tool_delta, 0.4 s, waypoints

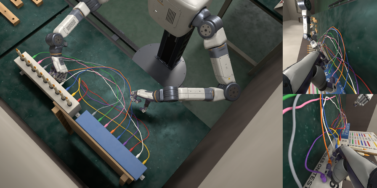R -351 1443 611, -49 66 -57, 79 6 -61, 1, tips 20 35 106, 19 57 108, 7 45 63, -10 43 56, -22 42 51. L 92 1387 455, -51 70 -50, 66 -6 -75, 32, tips 16 -14 108, 16 -79 109, 6 -44 74, -10 -40 66, -22 -39 59. Base. Camera 1490, 8 93 35, 100 -9 0

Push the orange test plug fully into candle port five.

R493499488500500500503t500498500i500502500m500500500r500500500l501499501 L500500501500500500501t500500500i501500500m500500500r500500500l500500500 B500500500
